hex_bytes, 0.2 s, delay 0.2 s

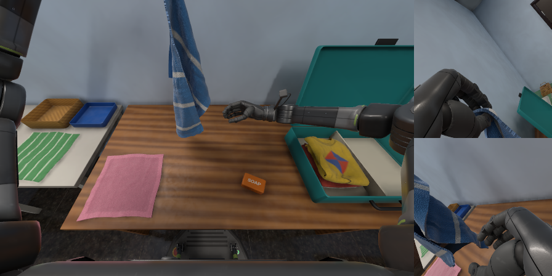R 89 392 423, -89 24 -37, -39 0 92, 35, tips 15 22 124, 21 71 125, 4 72 125, -13 73 122, -28 74 109. L -80 -3 437, 78 61 14, -60 79 -11, 0, tips 16 -42 123, 21 -56 125, 4 -53 123, -13 -51 122, -28 -53 109. Base. Head 0 48. Camera 588, 0 79 62, 100 0 0

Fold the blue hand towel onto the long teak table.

80D7E288278382F822A21800800800800800800800800800800800800800800800800800800800800800FFF800800800800800800800800800800800800800800800800800800800800
